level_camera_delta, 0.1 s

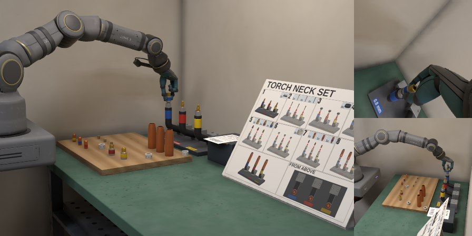R -27 234 1688, 0 100 0, 66 0 75, 10, tips 13 22 105, 13 53 106, 6 38 59. Base. Camera 396, 0 18 98, 100 -1 0

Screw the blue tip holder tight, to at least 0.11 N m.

R500500500500500500504t494499500i505503500m500500499 B500500500
